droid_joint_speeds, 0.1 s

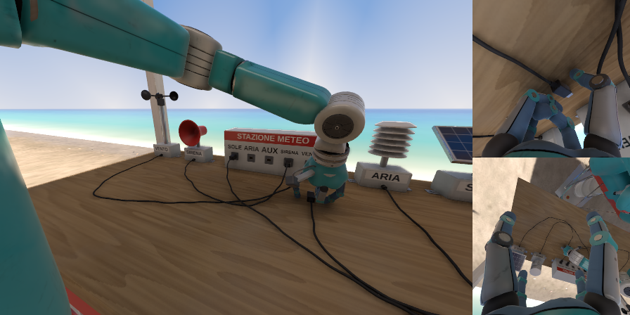R joints 134 53 -81 74 132 -115 -31, 387 -161 490, 0 0 -100, 0 100 0, 126, tips 0 -73 123, 72 0 123, 0 72 123, -72 0 123. L joints 85 39 -93 94 67 -71 10, 533 156 15, 34 14 -93, -36 93 0, 46, tips 0 45 124, -11 0 99, 0 -15 123, 17 0 78. Torso joints 440. Base. Head 44 17. Camera 144 64 228, 69 66 -30, 69 -72 0

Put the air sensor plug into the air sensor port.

[0.00, 0.00, 0.00, 0.00, 0.00, 0.00, 0.00, 0.00, 0.000, 0.000, 0.000, 0.000, 0.000, 0.000, 0.000, 0.000, 0.000, 0.000, 0.000, 0.000, 0.00, 0.00, 0.00, 0.00, 0.00, 0.00, 0.00, 0.85, 0.000, -0.160, 0.000, 0.000, 0.000, 0.000, 0.000, 0.030, -0.030, 0.000, 0.000, 0.000, 0.000, 0.000, 0.000, 0.00, 0.00, 0.00]
